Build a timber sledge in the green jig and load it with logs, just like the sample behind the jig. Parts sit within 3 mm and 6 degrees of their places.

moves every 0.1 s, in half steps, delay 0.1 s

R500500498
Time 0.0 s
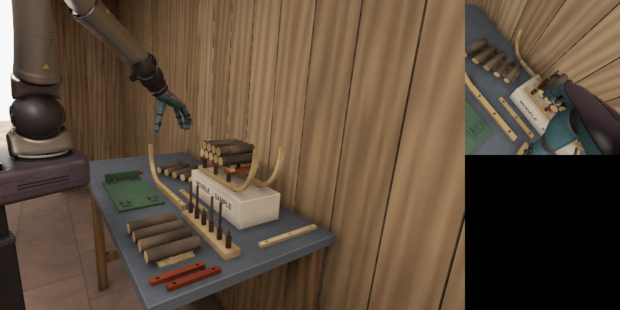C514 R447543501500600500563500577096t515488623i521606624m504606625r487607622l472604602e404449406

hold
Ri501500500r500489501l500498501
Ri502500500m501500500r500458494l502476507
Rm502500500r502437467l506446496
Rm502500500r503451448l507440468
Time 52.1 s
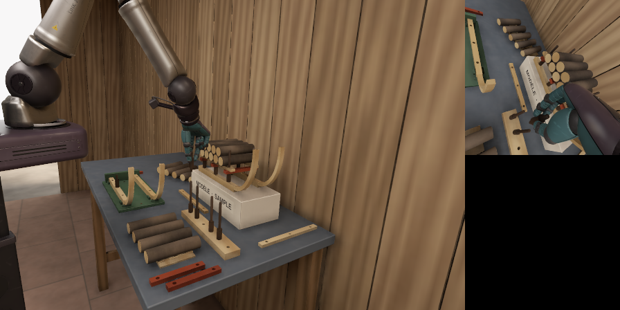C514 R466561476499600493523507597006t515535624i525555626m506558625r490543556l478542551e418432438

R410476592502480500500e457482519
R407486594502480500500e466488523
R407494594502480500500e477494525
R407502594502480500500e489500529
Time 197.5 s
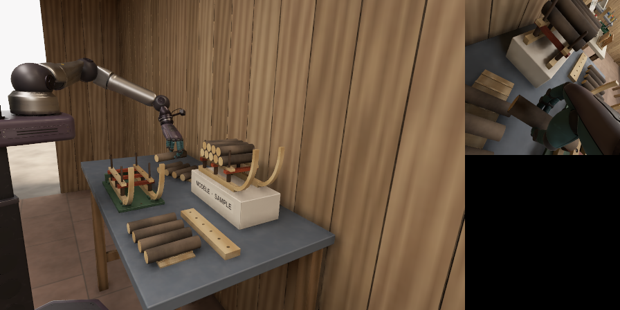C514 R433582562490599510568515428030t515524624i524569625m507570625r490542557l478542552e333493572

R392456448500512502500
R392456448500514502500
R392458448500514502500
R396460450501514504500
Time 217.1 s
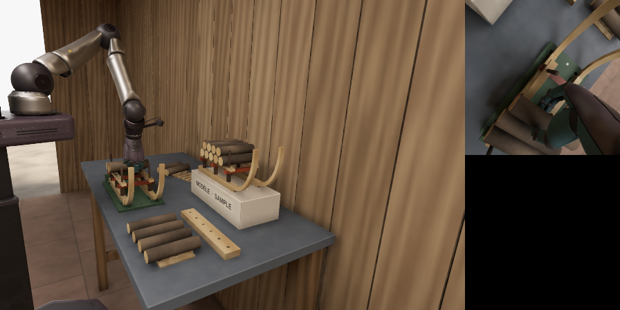C514 R403589530458567561536574443030t515525624i524570625m506570625r490543556l478542551e379461548

R500520508502500498500e563458416
R497512507e532482455
R495506505500500498500e513494483
Re503500495
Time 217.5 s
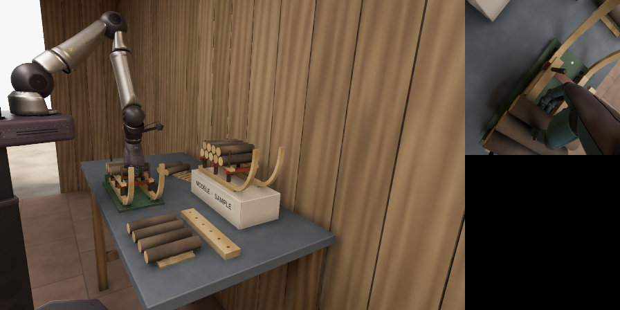C514 R403592531459567561537574444030t515525624i524570625m506570625r490543556l478542551e387455537

hold
hold
hold
R498500498500500500500t501513497i499493499m500494499
R498498498t500501500i500499500m500499500
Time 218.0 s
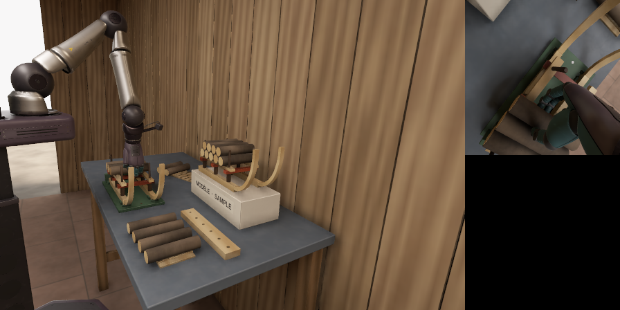C514 R403592531459567562537574444031t515524624i524570626m506570625r490543556l478542551e387455537

R498496498t500498500i500502500m500502500
R500494498t500496500i500504500m500504500
R506488491t500493500i500507500m500507500r500499502l500500501
R513482481t500494500r500498503
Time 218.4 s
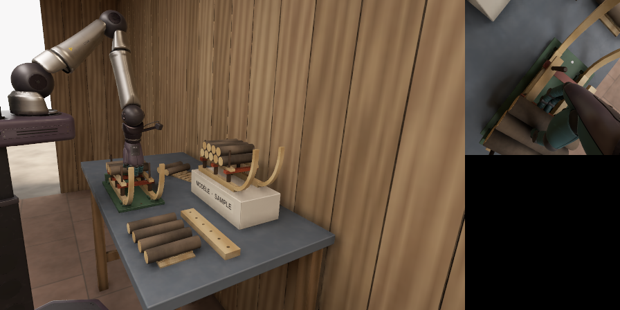C514 R403591531459568561537574444040t515520624i524575626m506575625r490543556l478542552e386454536

R516468470t500497500i500502500m500502500r500498507l501498505
R522456465498500498500r500500504l500499503
R526440456493500495500r500500503l501497504
R532428449490500492500r500500502l501498503
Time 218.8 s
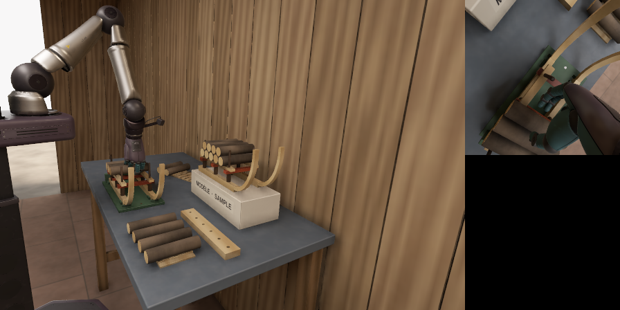C514 R407584525460569560538572442045t514517624i524577626m506577626r490542562l478540556e383450534

R540426435488500490500l501500504
R549434421486500491500r500500502
R557446407484500491500r500500502
R561458400484500491500
